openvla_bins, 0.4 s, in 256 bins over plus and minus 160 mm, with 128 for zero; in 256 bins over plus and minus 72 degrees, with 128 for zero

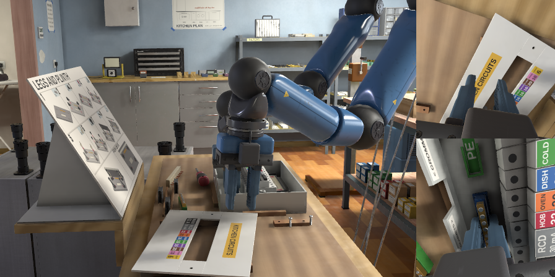R 60 138 1187, 1 98 21, 100 -2 4, 12. L 59 115 855, -6 99 16, -99 -3 -17, 29. Base. Camera 414, -1 -98 -20

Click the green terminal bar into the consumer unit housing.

128 124 127 128 128 129 73 128 128 128 128 128 128 78 128 128 128
